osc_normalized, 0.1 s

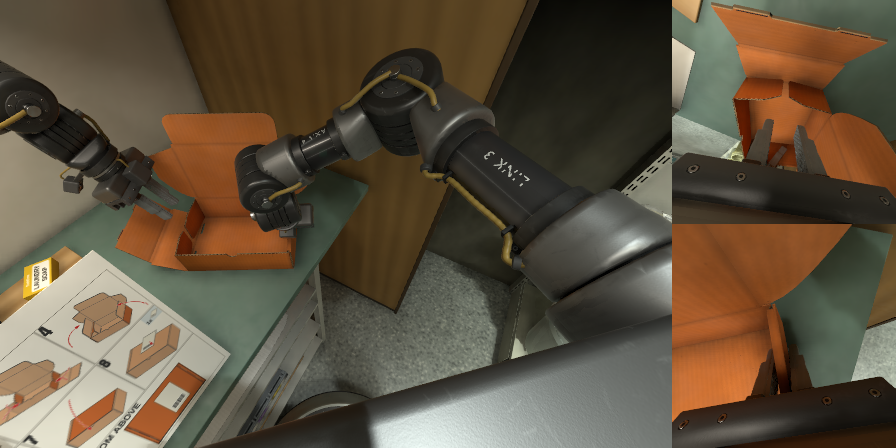R 575 -19 813, 49 -11 -86, -19 -98 2, 15. L 598 235 915, -6 -40 -91, 97 -25 5, 29. Base. Camera 122 -18 1388, 59 -14 -80, -23 -97 0

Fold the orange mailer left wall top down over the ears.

[0.000, 0.000, 0.000, 0.000, 0.000, 0.000, 1.00, 0.033, 0.077, 0.013, 0.019, -0.154, -0.159, 0.50, 0.000, 0.000, 0.000]
